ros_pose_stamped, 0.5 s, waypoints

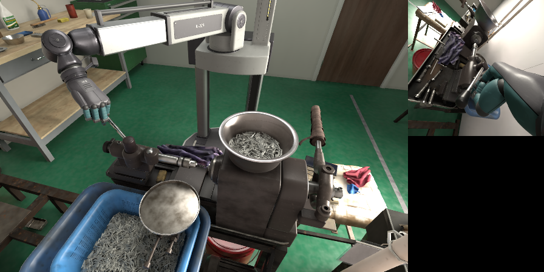R 698 -242 250, 14 -5 -99, 32 95 -1, 0, tips 21 45 80, 18 47 118, 6 37 87, -9 31 78, -20 32 71. Camera 1112 196 641, -73 -21 -66, -26 96 -1
pose: {position: {x: 0.6978, y: -0.2418, z: 0.2497}, orientation: {x: 0.159, y: 0.985, z: -0.015, w: 0.071}}
gripper: {position: 0.0000}
thumb: {thumb_x: 0.0212, thumb_y: 0.0452, thumb_z: 0.0797}
index: {index_x: 0.0181, index_y: 0.0472, index_z: 0.1183}
middle: {middle_x: 0.0057, middle_y: 0.0369, middle_z: 0.0867}
ring: {ring_x: -0.0085, ring_y: 0.0314, ring_z: 0.0779}
little: {little_x: -0.0197, little_y: 0.0321, little_z: 0.0709}

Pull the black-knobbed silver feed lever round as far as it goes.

pose: {position: {x: 0.6916, y: -0.2386, z: 0.2498}, orientation: {x: 0.145, y: 0.987, z: -0.013, w: 0.072}}
thumb: {thumb_x: 0.0207, thumb_y: 0.0454, thumb_z: 0.0794}
index: {index_x: 0.0172, index_y: 0.0516, index_z: 0.1191}
middle: {middle_x: 0.0058, middle_y: 0.0367, middle_z: 0.0868}
ring: {ring_x: -0.0085, ring_y: 0.0314, ring_z: 0.0777}
little: {little_x: -0.0197, little_y: 0.0323, little_z: 0.0714}
